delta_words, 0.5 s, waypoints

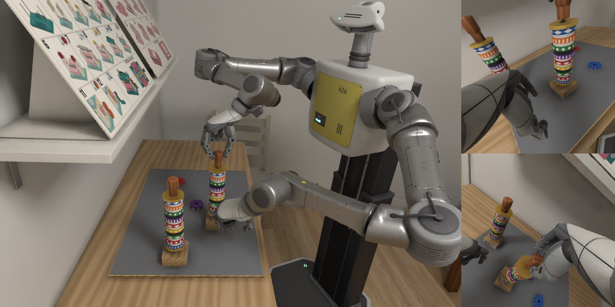R -19 427 878, 0 100 0, -100 0 -6, 23, tips 15 29 134, 26 68 135, 7 68 135, -11 46 60. L 37 604 752, 12 94 32, 97 -4 -24, 38, tips 13 -13 128, 16 -89 130, 7 -47 80, -11 -44 71. Base. Camera 1569, 2 44 90, 100 -5 0

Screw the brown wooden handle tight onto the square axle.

R near 1 tipaway 0 open 7t500495500i500505500m500504500r500500500 L right 0 tipaway 0 open 1t500501501m500500500r500500500 B500500500
